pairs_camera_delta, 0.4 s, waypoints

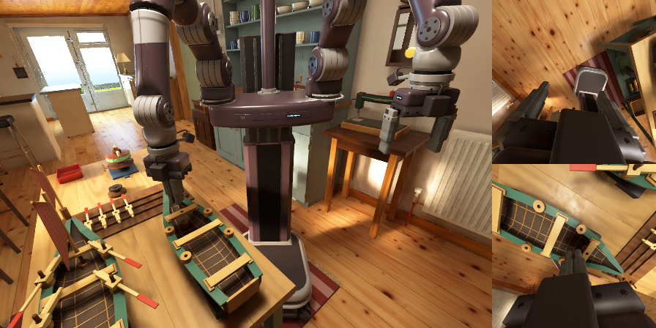R -178 87 567, 6 88 47, -97 -7 24, 6. L 361 -39 489, 6 89 46, -100 3 7, 94. Base. Camera 519, -6 -89 -46

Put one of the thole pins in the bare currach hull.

R: position x=+28 y=+46 z=-83 rotation rx=-0.8 ry=-5.9 rz=-2.9 grip=+1 | L: position x=+0 y=+0 z=+0 rotation rx=+0.0 ry=+0.0 rz=+0.0 | base forward=+0 left=+0 turn_left=+0.0
